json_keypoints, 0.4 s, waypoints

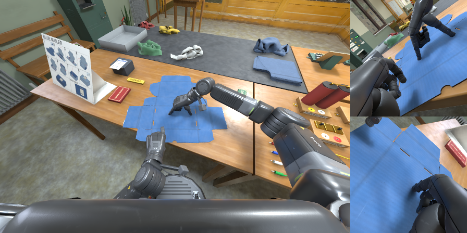R 477 -28 12, 1 0 -100, 3 100 0, 75, tips 12 -15 122, 15 107 123, 6 44 74, -10 40 66, -21 39 60. L 307 60 31, 44 0 -90, -90 0 -44, 36, tips 16 -12 111, 15 -82 113, 6 -44 75, -10 -40 67, -21 -39 60. Base. Head 0 53. Camera 85 0 548, 57 0 -82, 0 -100 0
{"right": {"points": [475.2, -27.8, 131.7, 475.1, -75.1, 11.6, 478.0, 20.1, 11.9], "thumb": [12.3, -14.6, 121.9], "index": [14.6, 107.3, 123.0], "middle": [6.0, 43.9, 74.0], "ring": [-9.7, 39.8, 66.3], "little": [-21.5, 39.0, 59.9]}, "left": {"points": [254.7, 59.8, 138.7, 282.2, 59.6, 18.5, 332.6, 59.8, 43.2], "thumb": [15.5, -11.9, 111.4], "index": [15.3, -82.2, 112.8], "middle": [6.0, -43.9, 74.7], "ring": [-9.7, -40.5, 66.5], "little": [-20.8, -39.0, 60.0]}, "base": [0.0, 0.0, 0.000], "head": [0.002, 0.919]}

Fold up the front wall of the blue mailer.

{"right": {"points": [464.5, -29.2, 123.2, 462.7, -68.9, 3.1, 465.1, 11.1, 3.3], "thumb": [22.6, -7.0, 125.1], "index": [17.6, 102.6, 125.1], "middle": [5.9, 43.4, 74.6], "ring": [-9.8, 39.8, 66.1], "little": [-21.3, 39.0, 59.9]}, "left": {"points": [255.0, 59.7, 138.7, 282.4, 59.6, 18.6, 332.8, 59.8, 43.2], "thumb": [15.5, -11.9, 111.3], "middle": [6.0, -43.9, 74.8], "little": [-20.6, -39.0, 60.1]}, "base": [-0.1, 0.3, 0.000], "head": [0.004, 0.917]}
